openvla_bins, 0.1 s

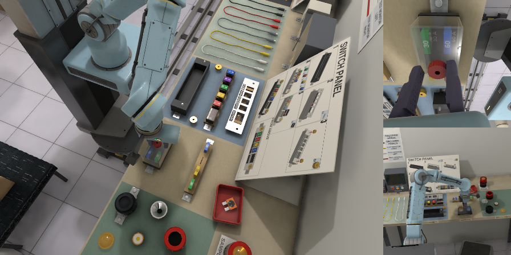R -112 42 705, -4 48 87, -99 -16 4, 33. Camera 715, 4 -48 -88

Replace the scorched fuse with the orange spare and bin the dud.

126 129 128 129 118 109 117
